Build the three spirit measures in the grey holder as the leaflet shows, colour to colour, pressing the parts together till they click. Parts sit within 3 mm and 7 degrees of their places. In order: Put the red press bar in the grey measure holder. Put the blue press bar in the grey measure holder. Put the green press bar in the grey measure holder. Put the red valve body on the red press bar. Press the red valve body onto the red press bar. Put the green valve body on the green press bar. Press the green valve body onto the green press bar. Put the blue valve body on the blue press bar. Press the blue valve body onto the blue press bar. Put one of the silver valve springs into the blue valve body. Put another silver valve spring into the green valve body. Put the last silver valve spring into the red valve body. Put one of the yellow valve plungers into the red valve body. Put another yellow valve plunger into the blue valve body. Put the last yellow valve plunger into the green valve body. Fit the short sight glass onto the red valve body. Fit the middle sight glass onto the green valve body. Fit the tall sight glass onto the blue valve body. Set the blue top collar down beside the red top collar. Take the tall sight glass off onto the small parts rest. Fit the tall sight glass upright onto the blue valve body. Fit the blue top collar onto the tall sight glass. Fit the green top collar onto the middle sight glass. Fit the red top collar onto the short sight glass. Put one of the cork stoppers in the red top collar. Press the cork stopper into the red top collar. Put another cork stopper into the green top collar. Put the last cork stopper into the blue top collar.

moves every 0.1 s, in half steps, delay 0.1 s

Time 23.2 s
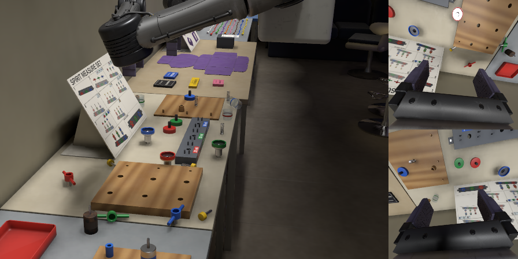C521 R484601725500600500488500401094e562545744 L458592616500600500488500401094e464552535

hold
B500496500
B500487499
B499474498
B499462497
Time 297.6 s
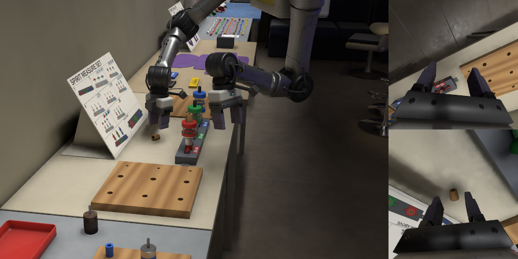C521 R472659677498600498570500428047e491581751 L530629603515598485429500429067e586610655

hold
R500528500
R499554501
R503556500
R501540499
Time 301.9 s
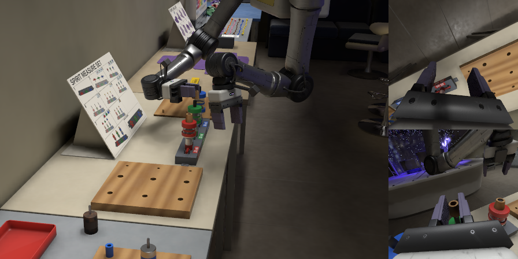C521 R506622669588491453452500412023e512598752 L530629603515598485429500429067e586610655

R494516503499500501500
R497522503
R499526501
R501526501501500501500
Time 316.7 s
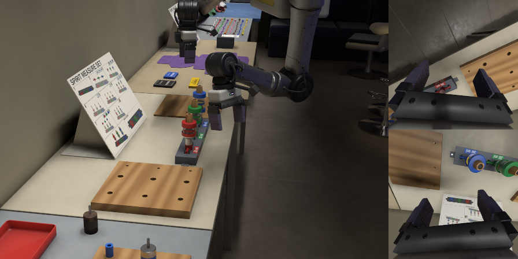C521 R496607718500600500520500402094e503575798 L530629604515598485429500429094e586610655

done
